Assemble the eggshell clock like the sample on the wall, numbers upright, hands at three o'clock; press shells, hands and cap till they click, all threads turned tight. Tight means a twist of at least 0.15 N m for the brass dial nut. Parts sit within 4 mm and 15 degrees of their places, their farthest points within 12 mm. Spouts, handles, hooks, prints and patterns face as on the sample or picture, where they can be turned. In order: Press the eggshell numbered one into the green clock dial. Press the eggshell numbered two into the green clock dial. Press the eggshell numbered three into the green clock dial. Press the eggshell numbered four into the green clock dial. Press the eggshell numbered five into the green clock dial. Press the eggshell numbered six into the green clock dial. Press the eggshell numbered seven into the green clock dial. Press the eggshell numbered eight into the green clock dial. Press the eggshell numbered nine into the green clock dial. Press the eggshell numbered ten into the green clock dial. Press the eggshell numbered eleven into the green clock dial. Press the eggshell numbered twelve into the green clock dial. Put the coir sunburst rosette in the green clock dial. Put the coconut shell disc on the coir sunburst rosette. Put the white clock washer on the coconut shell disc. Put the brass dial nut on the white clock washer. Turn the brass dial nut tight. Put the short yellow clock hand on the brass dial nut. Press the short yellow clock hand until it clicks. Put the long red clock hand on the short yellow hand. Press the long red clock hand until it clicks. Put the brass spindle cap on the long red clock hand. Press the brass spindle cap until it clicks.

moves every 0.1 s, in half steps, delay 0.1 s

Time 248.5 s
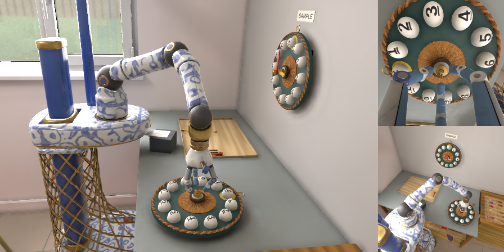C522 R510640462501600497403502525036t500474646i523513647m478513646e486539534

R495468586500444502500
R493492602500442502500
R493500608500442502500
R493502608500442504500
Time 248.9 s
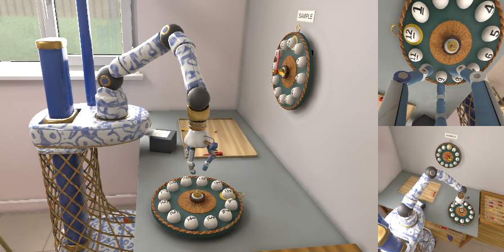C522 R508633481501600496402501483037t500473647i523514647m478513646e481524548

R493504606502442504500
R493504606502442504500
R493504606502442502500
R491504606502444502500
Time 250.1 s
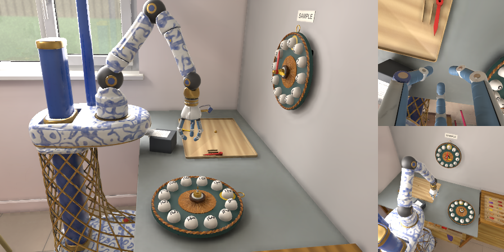C522 R504636549501600498490498401037t500473647i523514647m478513646e463507574

R493504606500442502500
R493504606500442500500
R493506606502444500500
R493514606502442502500
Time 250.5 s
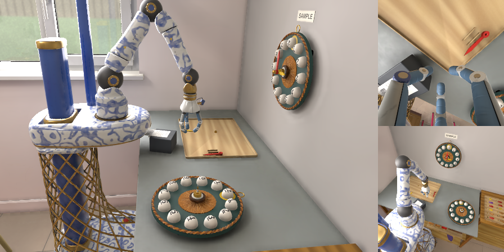C522 R503637573501600498534498406037t500473647i523514647m478513646e458506582

R493522602502442502500
R493528602502444500500
R493530600502444500500
R491530600502442500500
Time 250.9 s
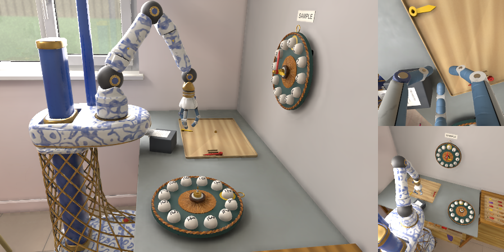C522 R501642596500600499571499430037t500473647i523514647m478513646e459510591

R493530600502442500500
R493528594502444500500
R493526582502450500500
R494520566502456500500
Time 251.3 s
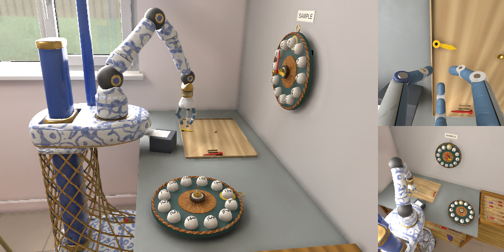C522 R500649621500600499596499472037t500473647i523514647m478513646e461518603

R497514544502464500500
R499506524502476500500
R500502508
hold
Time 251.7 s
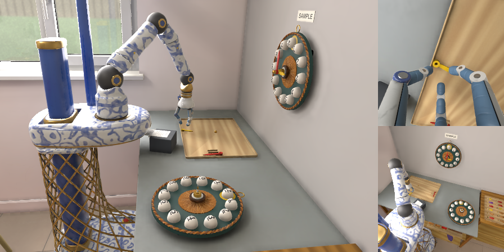C522 R499652629500600500600500495037t500473647i523514647m478513646e462521605

hold
hold
R506520500t500505500i496497500m503498501
R510538498t500507498i493495497m506497498
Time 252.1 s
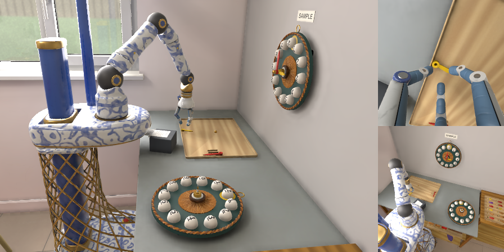C522 R500654629500600500600500495035t500474647i522513647m478513647e463522605

R508538498t500503500i498499500m501500500
R502528498t500504498i495497498m505498498
R500514500t500509496i489494495m512493495
R500504500t500501500i498499500m501499500
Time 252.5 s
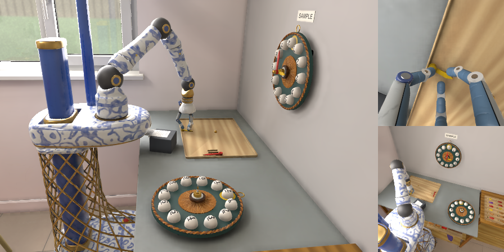C522 R501660629500600500600500495020t500482645i515509644m485509644e467527607

Rt500496502i504502502m496502502
hold
hold
R506502500
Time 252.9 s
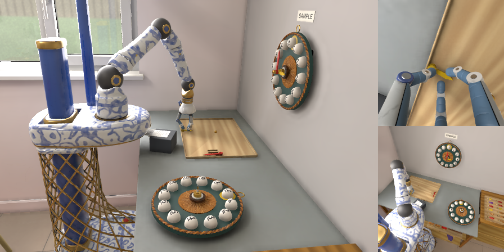C522 R501660629500600500600500495025t500480646i518510646m482511646e467527607

R512504500t500497501
R520504499t500498501
R526504499
R530504497
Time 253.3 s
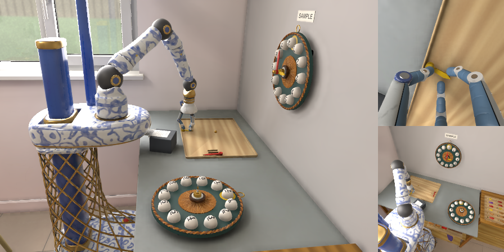C522 R503660629500600500600500495030t500475647i519511646m481511646e468527607

R528504497t500502500
R520504499t500503500
R512504500t500504499
R508498500
